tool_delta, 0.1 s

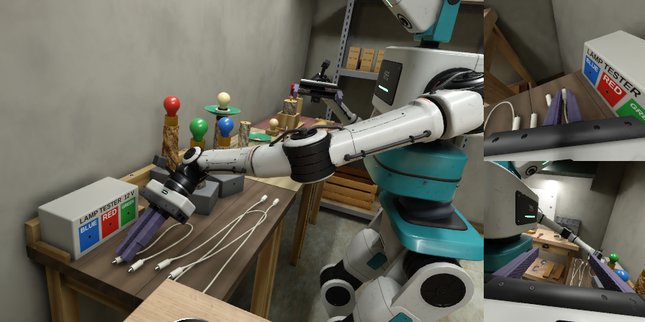R 256 160 1053, -20 7 -98, -98 -2 20, 128. L -204 462 598, -50 64 -58, -76 0 65, 12. Base. Camera 1239, 4 35 94, 99 -10 0

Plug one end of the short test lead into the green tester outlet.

L509500491498500501488 B500500500
